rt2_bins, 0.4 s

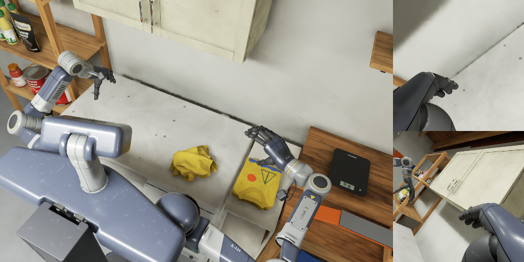R 431 -320 382, 33 69 -64, 27 58 77, 96, tips 15 -12 123, 21 106 124, 4 107 125, -13 107 122, -28 104 102. L 491 357 294, 0 0 -100, -100 0 0, 96, tips 15 12 123, 21 -106 124, 4 -106 125, -13 -107 122, -28 -104 102. Base. Camera -224 -374 1211, 59 24 -77, 44 -90 5

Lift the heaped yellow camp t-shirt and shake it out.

0 128 128 128 128 128 128 0 128 128 128 128 128 128 128 128 128 128 128 128 128 128 128 130 121 128 128 128 123 0 128 124 129 128 132 129 128 133 128 128 133 128 128 131 130 128 128 128
